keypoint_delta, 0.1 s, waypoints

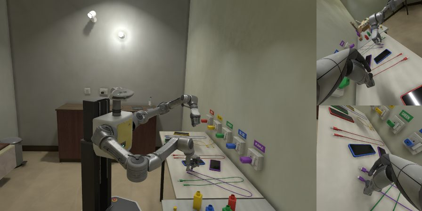R 235 661 1262, -2 100 -2, 67 3 75, 6, tips 17 35 122, 19 67 124, 7 47 80, -11 43 71. L 306 488 1657, 2 100 -9, -16 9 98, 0, tips 18 -40 122, 19 -60 123, 7 -47 80, -11 -44 71. Base. Camera 690, 1 19 98, 100 -4 0

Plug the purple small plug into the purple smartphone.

R499523501498501496505501502t500500500i500500500m499500500r500500499 L500500499500500502500500502t500500500i500499500m500500501r500500500 B500500500
